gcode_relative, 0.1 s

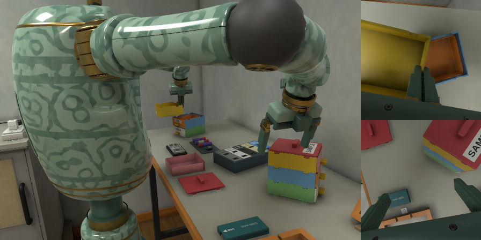R 441 -257 200, 3 35 -94, 100 -8 1, 110. L 421 529 164, 6 30 -95, 98 -18 0, 2. Base. Camera 10 -809 454, 28 93 -25, 95 -30 -6

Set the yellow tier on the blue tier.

T2 G91 G1 X7.1 Y1.9 Z0.1 A0.2 B-0.2 C4.0 S0.0
